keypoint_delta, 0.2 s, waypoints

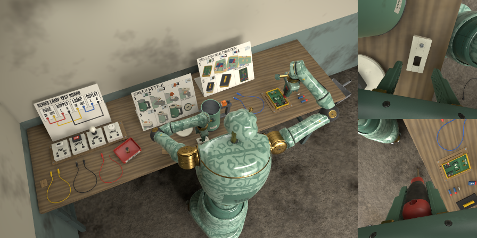R 576 1443 1048, 0 100 0, -14 0 99, 32. L 94 1784 952, 0 100 -2, 30 -2 -95, 54. Base. Camera 1862, -3 85 52, 100 3 0

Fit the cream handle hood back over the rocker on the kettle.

R499500500497499531505500468 L500519500 B500500501
